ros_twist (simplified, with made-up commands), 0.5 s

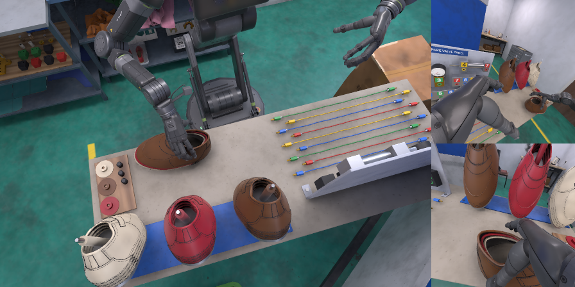R 410 -286 103, 11 39 -91, 97 -24 1, 96, tips 15 -22 117, 21 115 120, 4 116 119, -12 117 116, -28 114 95. L 390 217 379, -19 -83 -53, -96 26 -7, 96, tips 16 12 123, 21 -102 125, 3 -106 126, -13 -107 122, -27 -102 104. Base. Camera 808 -312 993, -37 10 -92, 33 94 -2

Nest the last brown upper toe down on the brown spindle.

right_twist: {linear: {x: -0.001, y: 0.002, z: -0.019}, angular: {x: 0.00, y: 0.00, z: 0.00}}
right_gripper: {position: 0.096}
right_thumb: {thumb_x: 0.000, thumb_y: 0.008, thumb_z: 0.005}
right_index: {index_x: -0.001, index_y: -0.032, index_z: 0.015}
right_middle: {middle_x: 0.000, middle_y: -0.016, middle_z: 0.010}
right_ring: {ring_x: 0.000, ring_y: -0.016, ring_z: 0.010}
right_little: {little_x: 0.000, little_y: -0.013, little_z: 0.011}
left_twist: {linear: {x: 0.000, y: 0.000, z: 0.000}, angular: {x: 0.00, y: 0.00, z: 0.00}}
left_gripper: {position: 0.096}
left_thumb: {thumb_x: 0.000, thumb_y: 0.000, thumb_z: 0.000}
left_index: {index_x: 0.000, index_y: 0.000, index_z: 0.000}
left_middle: {middle_x: 0.000, middle_y: 0.000, middle_z: 0.000}
left_ring: {ring_x: 0.000, ring_y: 0.000, ring_z: 0.000}
left_little: {little_x: 0.000, little_y: 0.000, little_z: 0.000}
cmd_vel: {linear: {x: 0.000, y: 0.000}, angular: {z: 0.000}}
